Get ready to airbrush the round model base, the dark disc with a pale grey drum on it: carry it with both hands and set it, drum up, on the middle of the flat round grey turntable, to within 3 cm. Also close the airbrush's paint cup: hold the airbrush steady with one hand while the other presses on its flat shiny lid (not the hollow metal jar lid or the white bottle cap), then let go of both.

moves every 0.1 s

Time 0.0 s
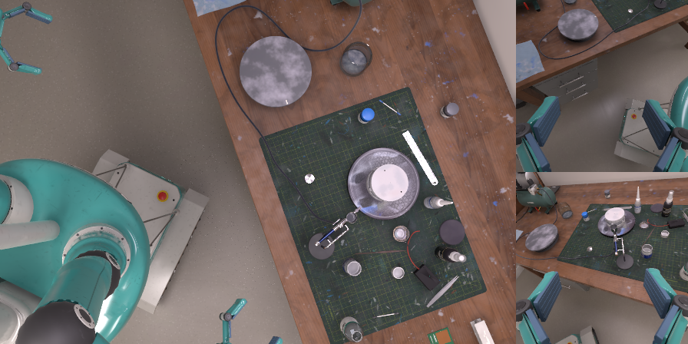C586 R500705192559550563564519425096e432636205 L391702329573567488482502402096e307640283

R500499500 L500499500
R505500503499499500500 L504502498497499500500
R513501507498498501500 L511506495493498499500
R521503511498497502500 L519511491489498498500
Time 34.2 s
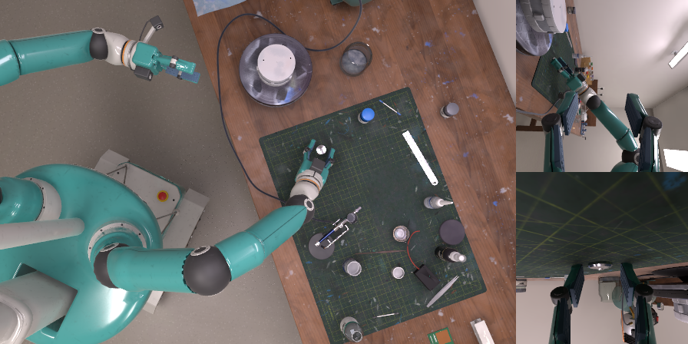C586 R543780285534564569410500544046e474699216 L460736326595500469500400500059e353700310

R500498499
R500496499
R500490499
R500483499
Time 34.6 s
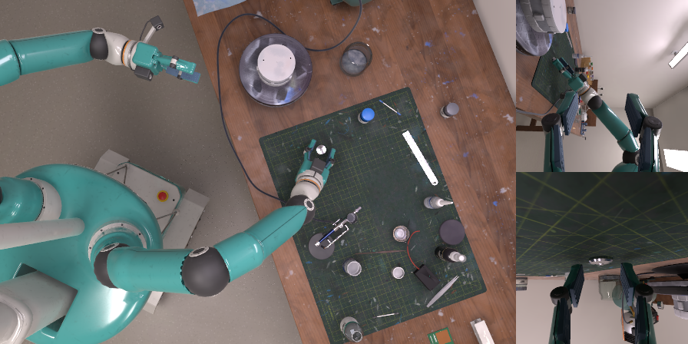C586 R543778284534564569410500544046e473698216 L460736326595500469500400500059e353700310

R499477498
R499475497501503503500
R499483498507514516500
R499493499514526529500
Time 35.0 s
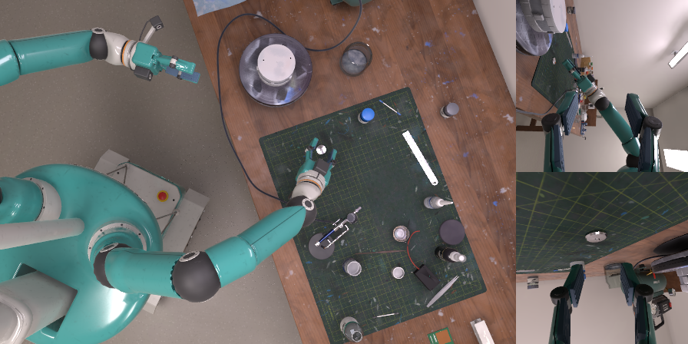C586 R543770284533564569419482556046e470694214 L460736326595499469500400500059e353700310

R500499500516532535500
R500499499517533536500
R500498500517533536500
R500499499517533536500
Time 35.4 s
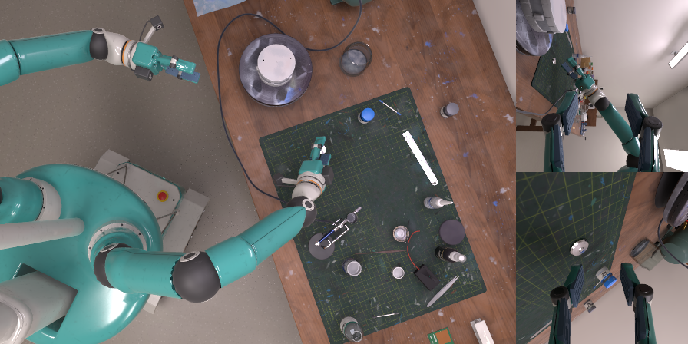C586 R543770284534564569476435572046e470694214 L460736326595500469500400500059e353700310

R500499500517533536500
R500499500517534537500
R500498500517533536500
R500498499517533536500
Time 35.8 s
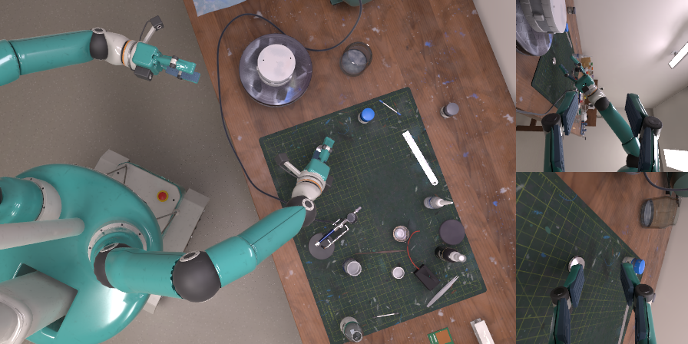C586 R543770284534564569547425546046e470694214 L460736326595500469500400500059e353700310

R500499499517533536500
R500499499517533536500
R499499500517533537500
R499498500517533537500
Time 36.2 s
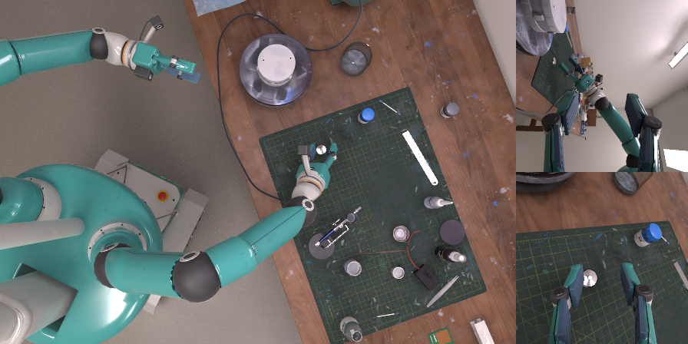C586 R543771284534564569591459493046e470694214 L460736326595500469500400500059e353700310

R500498500517533536500
R500498500515531533500
R500499499509519521500
hold
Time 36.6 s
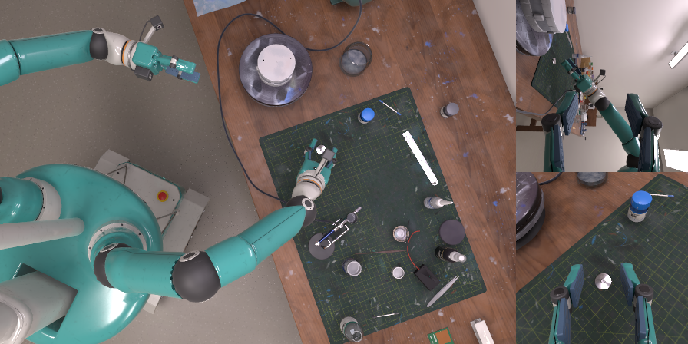C586 R543770284534564569590500456046e470694214 L460736326595500469500400500059e353700310

R500499499501501501500
hold
hold
R500507501503501498500
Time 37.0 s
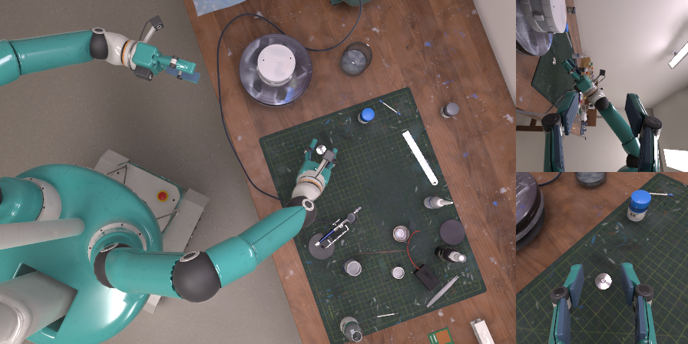C586 R543771284534563570590500456046e470694214 L460736326595500469500400500059e353700310

R500515501505502497500
R501519500505503497500
R501516500
R501512500501501499500
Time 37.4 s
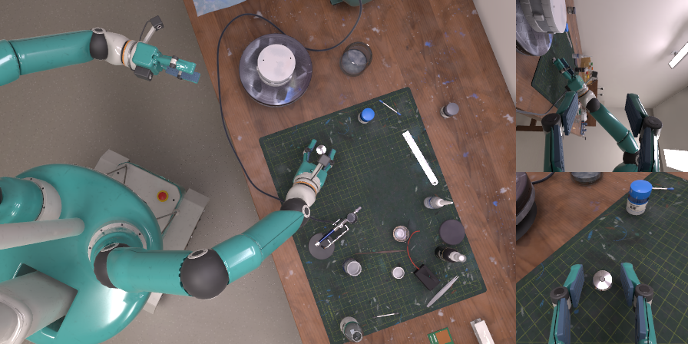C586 R543779284538558572588500453046e473698215 L460736326595500469500400500059e353700310

R500509500
hold
R500500500
hold
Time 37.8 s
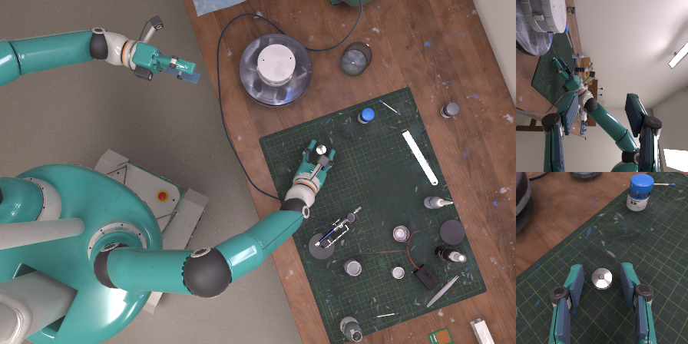C586 R543781284539558572588500453046e474699216 L460736326595500469500400500059e353700310

R500499500500500500460
R500499500500500500460
R500499500500500500460
hold
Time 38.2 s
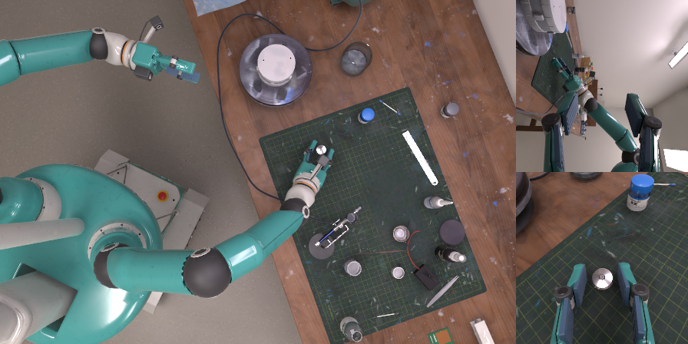C586 R543780284539558572588500453034e474699216 L460736326595500469500400500059e353700310

R500500500500500500460
hold
hold
hold
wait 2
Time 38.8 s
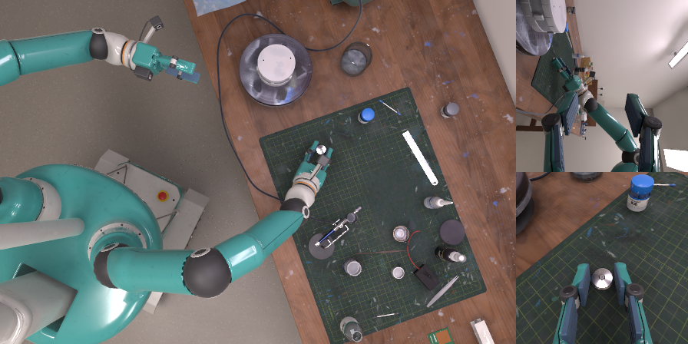C586 R543780284539558572588500453030e474699215 L460736326595500469500400500059e353700310

R501491497
R501480494500501500500
R501466489500502500500
R500459485500503500500
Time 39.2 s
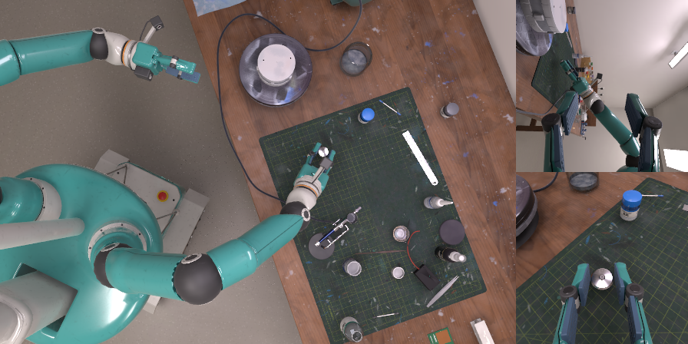C586 R543770281540558571587500451030e470695213 L460736326595500469500400500059e353700310

R501458478499505501500
R500459472499507501500
R499461467499508501500
R499465464498508501500
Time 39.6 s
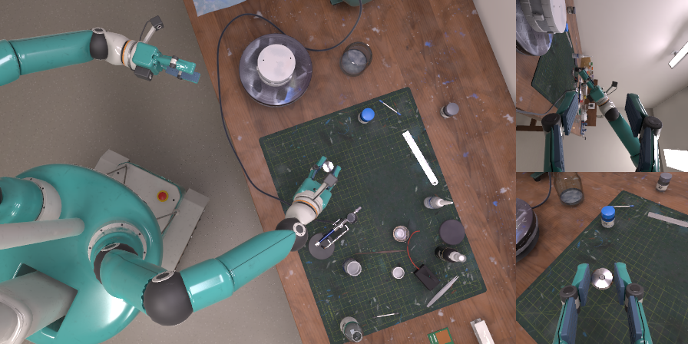C586 R543753268547559566581500442030e459686207 L460736326595500469500400500059e353700310

R501470461498509501500
R503474458499509501500
R507484455499509501500
R511495454498509502500
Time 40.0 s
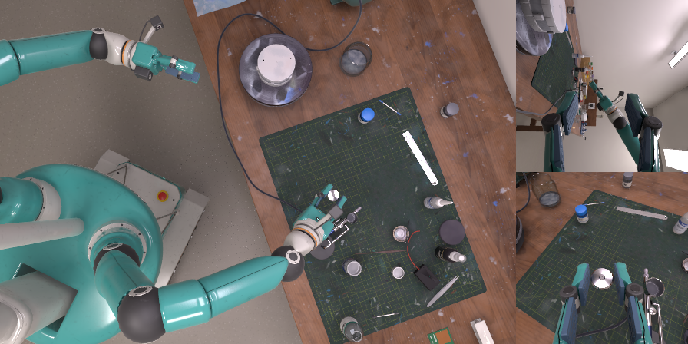C586 R545745249554561558573500431030e449680201 L460736326595499469499400500059e353700310

R513501458498508501500
R512503463499507501500
R509503470499505501500
R507502477499504500500
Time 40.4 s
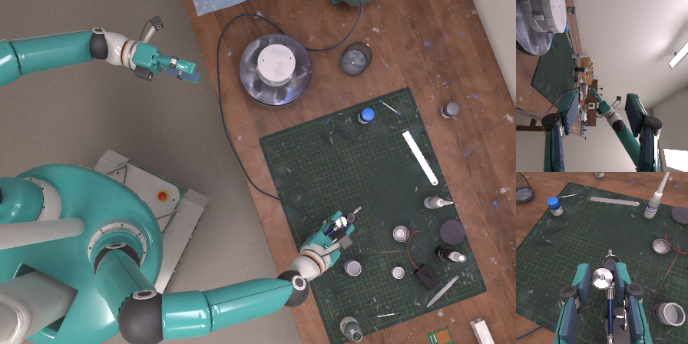C586 R549746234558563551566500425030e449681199 L460736326595500469500400500059e353700310

R504501487
hold
hold
hold
R507500505499501502500
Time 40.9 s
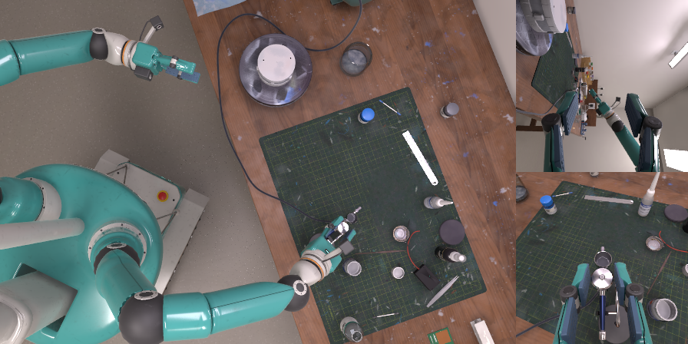C586 R550746232559563550565499424030e450681199 L460736326595500469500400500059e353700310

R513502510498501503500
R515503512497500503500
R513503511497500503500
R510503508
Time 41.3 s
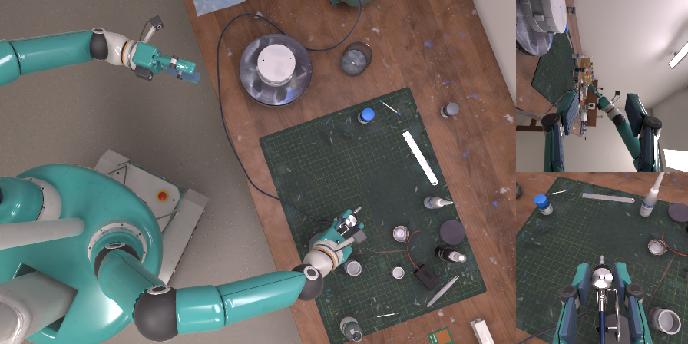C586 R556748237556568548565500424030e456684201 L460736326595500469500400500059e353700310

R507503506
R503503503500500500500
R501503501
R500502499
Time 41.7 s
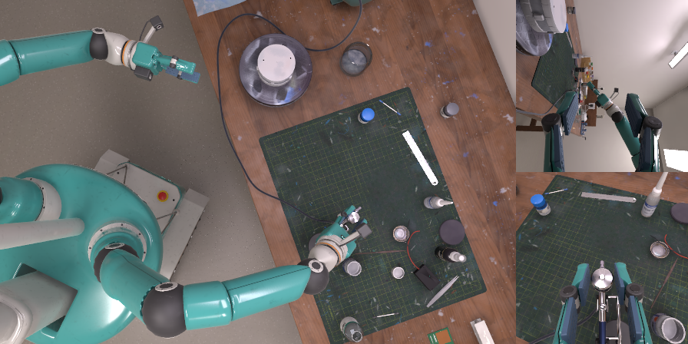C586 R558750239556568547565500424030e458686202 L460736326595500469500400500059e353700310

hold
R498499499
R498499499
R498499498501500499500
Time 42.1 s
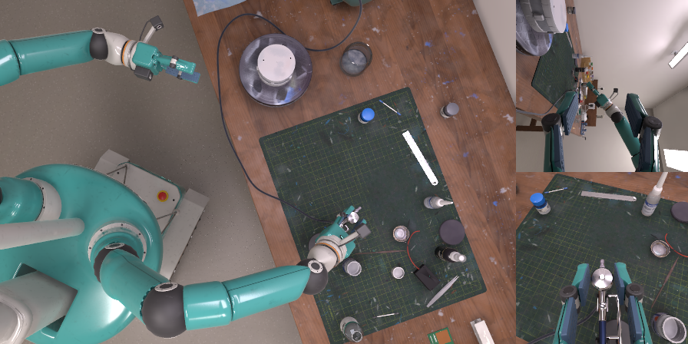C586 R557750238556568547565500424030e458686201 L460736326595500469500400500059e353700310

R498499498503500497500
R498500498505500494500
R498501498506500493500
R499500498504500495500
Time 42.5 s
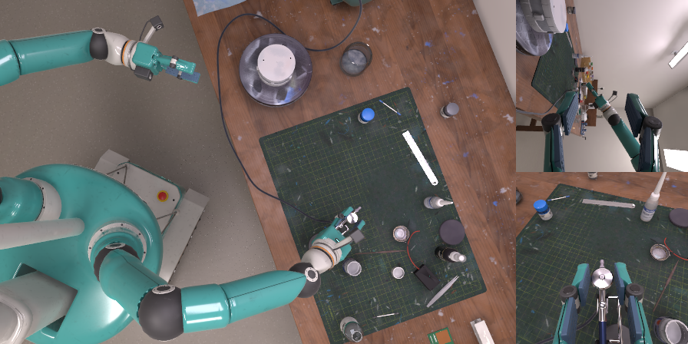C586 R557751238561561551565500424030e457685200 L460736326595500469500400500059e353700310

R500499499502500498510
R500499499500500500508
hold
hold
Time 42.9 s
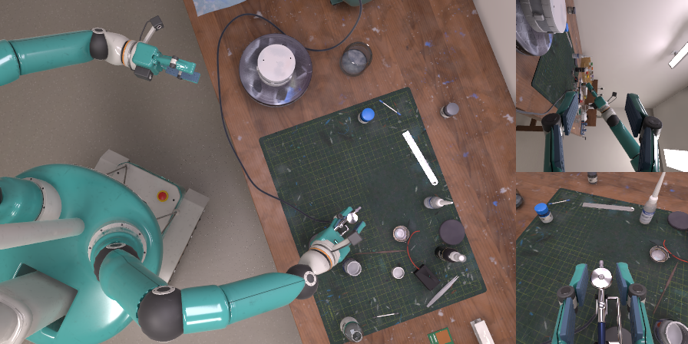C586 R557751238562559552565500424038e457685200 L460736326595500469500400500059e353700310

hold
hold
hold
hold
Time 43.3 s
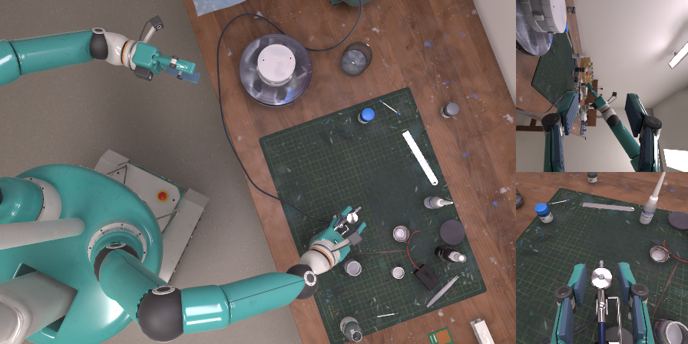C586 R557751238562559552565500424039e457685200 L460736326595500469500400500059e353700310

hold
R492498494
R485499487501500501483
R484507485505501505500
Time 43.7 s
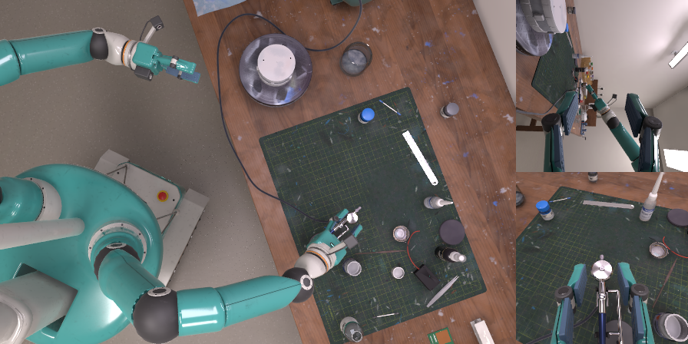C586 R553751235561559552565500424039e454683199 L460736326595500469500400500059e353700310

R486517486509502510500
R489523490509501510500
R492521493507501508500
R495516498
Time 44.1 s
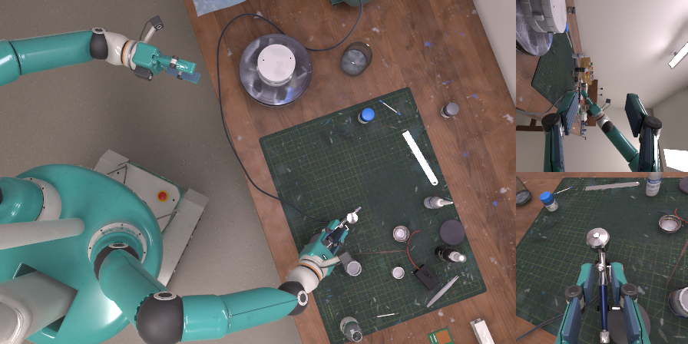C586 R548760231555560558562518423022e456685197 L460736326595500469500400500059e353700310

R498512501501500502500
R500506502
hold
hold
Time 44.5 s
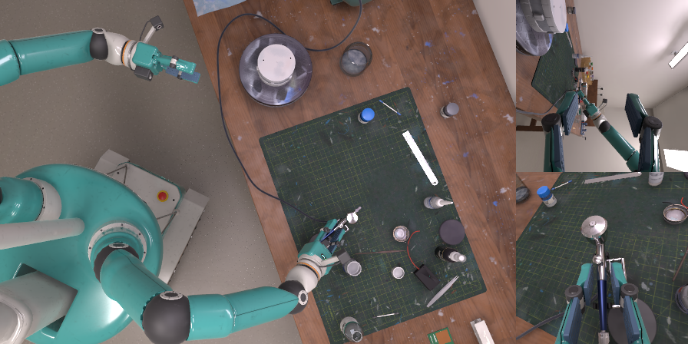C586 R548763231554560559561520424022e458686197 L460736326595500469500400500059e353700310

R499499499500500500478
hold
hold
R500498500
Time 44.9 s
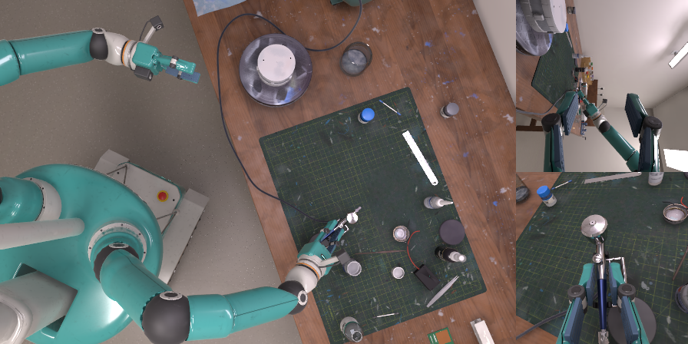C586 R548763231554560559561520424012e458686197 L460736326595500469500400500059e353700310

hold
hold
hold
hold
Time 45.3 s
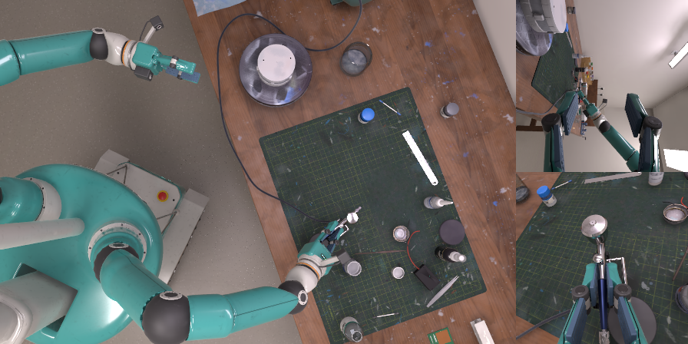C586 R548763231554560559561520424010e458686197 L460736326595500469500400500059e353700310

R500495500
R499491499
R498489498
R497489497
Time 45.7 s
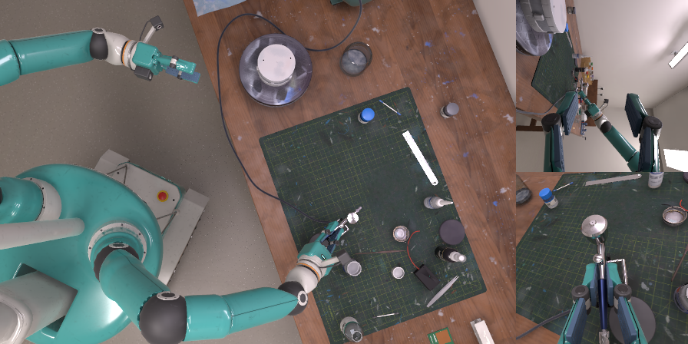C586 R547761231554560559561520424010e457685197 L460736326595500469500400500059e353700310

R495491495
R493493494
R492495495
R491496497
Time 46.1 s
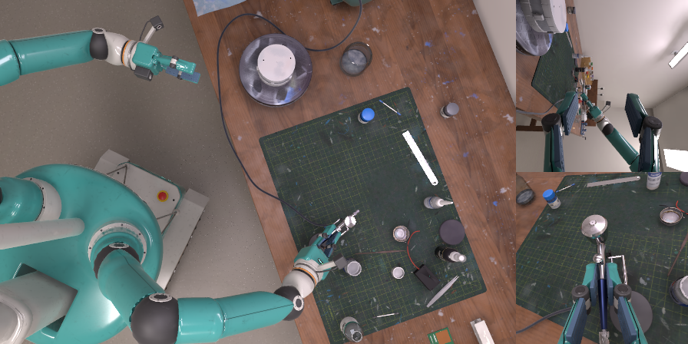C586 R545758229554560559561520424010e453683197 L460736326595500469500400500059e353700310

R490495501
R490494505
R491493509
R491492513
